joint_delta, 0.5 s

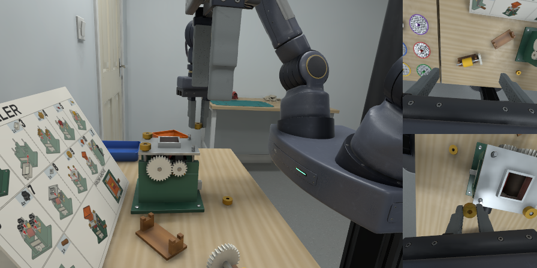R joints -7 29 13 116 -35 48 -62, 388 -120 185, 0 0 -100, 96 29 0, 23. L joints -1 14 1 95 -21 73 8, 438 269 325, 0 0 -100, 0 -100 0, 110. Torso joints 529. Base. Camera 490 553 345, -16 -95 -27, -99 15 6

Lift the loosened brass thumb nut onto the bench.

R466490429585484411729489
